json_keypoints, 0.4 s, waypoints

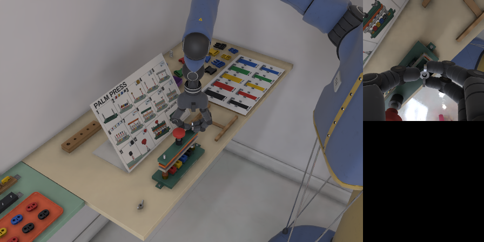R 605 -152 123, 0 0 -100, -100 -8 0, 7, tips 0 -17 158, 15 13 160, -15 13 160. Camera 604 997 1156, 3 -76 -65, -100 -3 0
{"arm": {"points": [604.9, -152.6, 242.9, 618.2, -151.0, 122.9, 591.4, -153.2, 122.9], "thumb": [0.0, -16.8, 158.2], "index": [15.2, 12.6, 159.9], "middle": [-15.2, 12.6, 160.0]}}

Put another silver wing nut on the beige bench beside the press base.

{"arm": {"points": [604.9, -152.8, 254.6, 614.8, -151.4, 134.6, 594.9, -153.1, 134.6], "thumb": [0.0, -13.7, 156.9], "index": [15.2, 10.2, 159.0], "middle": [-15.2, 9.6, 158.5]}}
